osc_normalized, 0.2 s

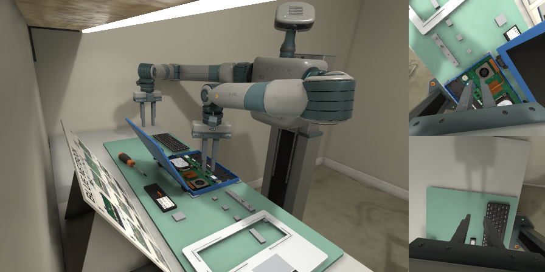R 547 -390 102, 0 0 -100, -100 2 0, 38. L 512 99 76, 1 -1 -100, 89 -45 1, 20. Base. Camera 955 699 462, -54 -77 -34, -83 55 6

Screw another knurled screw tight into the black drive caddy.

[0.000, 0.000, 0.000, 0.000, 0.000, 0.000, 0.41, -0.041, 0.227, -0.001, 0.006, -0.005, 0.630, 0.69, 0.000, 0.000, 0.000]
